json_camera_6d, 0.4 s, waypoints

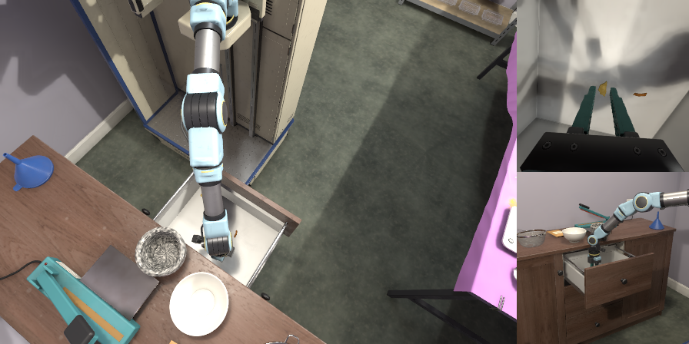R -126 296 1020, -5 40 92, 36 -85 39, 27. Camera 1665, 5 -40 -92
{"arm": {"position": [-0.126, 0.296, 1.020], "rotation": [-0.932, -0.349, 0.100, 0.359, -0.849, 0.388], "gripper": 0.027}}

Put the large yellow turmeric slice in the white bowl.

{"arm": {"position": [-0.128, 0.300, 1.026], "rotation": [-0.932, -0.350, 0.097, 0.360, -0.850, 0.385], "gripper": 0.027}}
